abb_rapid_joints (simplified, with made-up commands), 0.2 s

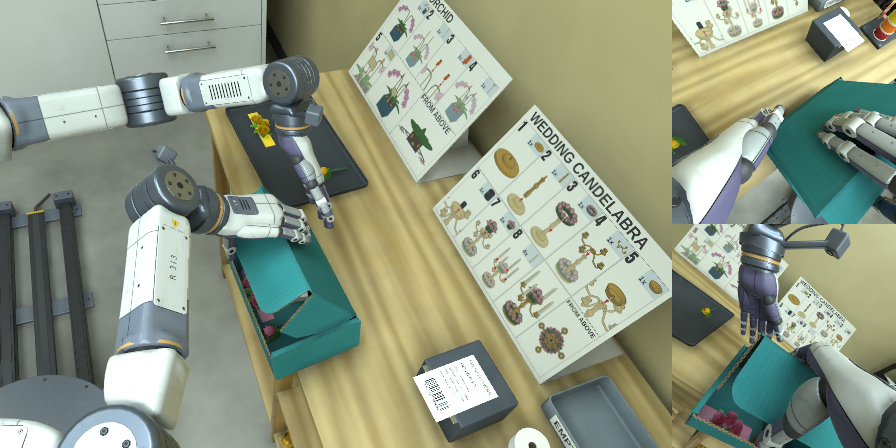R joints 100 15 -88 105 53 -79 77, 552 80 1000, 21 6 -98, 94 28 22, 96, tips 15 -12 123, 21 102 125, 4 106 126, -13 107 122, -28 105 102. L joints 72 34 -45 78 86 -102 53, 582 160 978, -55 -48 -68, -80 7 60, 30, tips 55 -104 74, 26 -143 97, 4 -153 102, -18 -145 97, -40 -124 84. Torso joints 593. Base. Camera 513 -462 1718, 17 61 -77, 98 -13 11
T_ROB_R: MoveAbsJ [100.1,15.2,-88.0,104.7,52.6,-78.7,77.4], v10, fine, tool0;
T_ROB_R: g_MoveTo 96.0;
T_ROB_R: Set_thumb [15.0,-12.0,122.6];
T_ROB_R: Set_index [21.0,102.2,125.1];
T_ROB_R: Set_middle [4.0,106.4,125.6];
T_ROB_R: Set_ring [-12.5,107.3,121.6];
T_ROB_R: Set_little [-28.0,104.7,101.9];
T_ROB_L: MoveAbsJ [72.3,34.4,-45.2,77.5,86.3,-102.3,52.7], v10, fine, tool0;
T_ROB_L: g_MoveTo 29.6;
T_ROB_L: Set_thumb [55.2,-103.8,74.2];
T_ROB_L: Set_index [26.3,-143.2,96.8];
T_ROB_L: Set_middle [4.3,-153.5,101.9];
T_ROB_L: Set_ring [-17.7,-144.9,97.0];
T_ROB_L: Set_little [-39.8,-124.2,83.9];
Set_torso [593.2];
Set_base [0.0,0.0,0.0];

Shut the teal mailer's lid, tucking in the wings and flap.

T_ROB_R: MoveAbsJ [100.1,15.2,-88.0,104.6,53.0,-78.6,77.1], v10, fine, tool0;
T_ROB_R: g_MoveTo 86.4;
T_ROB_R: Set_thumb [14.4,-7.4,123.7];
T_ROB_R: Set_index [21.4,91.4,127.6];
T_ROB_R: Set_middle [4.0,105.9,125.7];
T_ROB_R: Set_ring [-12.5,107.2,121.6];
T_ROB_R: Set_little [-27.9,104.8,102.0];
T_ROB_L: Set_thumb [55.8,-103.3,74.3];
T_ROB_L: Set_index [26.2,-143.2,96.8];
T_ROB_L: Set_middle [4.3,-153.7,101.5];
T_ROB_L: Set_ring [-17.6,-144.9,97.0];
T_ROB_L: Set_little [-39.6,-123.8,84.9];
